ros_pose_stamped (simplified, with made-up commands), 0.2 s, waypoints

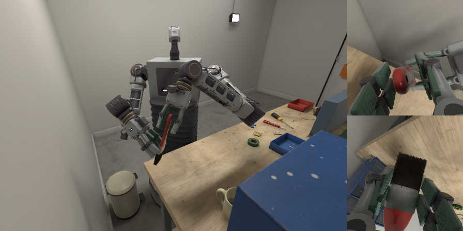R 620 68 183, 19 74 -65, -98 8 -19, 50. L 607 116 282, 58 -26 -77, -11 -96 24, 44. Camera 1085 275 591, -85 -24 -46, -25 97 -3
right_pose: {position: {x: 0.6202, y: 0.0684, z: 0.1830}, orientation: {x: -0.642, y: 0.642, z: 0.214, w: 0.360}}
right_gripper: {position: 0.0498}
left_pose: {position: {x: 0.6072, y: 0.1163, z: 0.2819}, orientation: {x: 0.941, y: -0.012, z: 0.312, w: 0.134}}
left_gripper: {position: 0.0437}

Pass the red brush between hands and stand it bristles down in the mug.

right_pose: {position: {x: 0.6209, y: 0.0695, z: 0.1828}, orientation: {x: -0.642, y: 0.642, z: 0.214, w: 0.360}}
right_gripper: {position: 0.0373}
left_pose: {position: {x: 0.6066, y: 0.1166, z: 0.2825}, orientation: {x: 0.941, y: -0.013, z: 0.312, w: 0.134}}
left_gripper: {position: 0.0000}
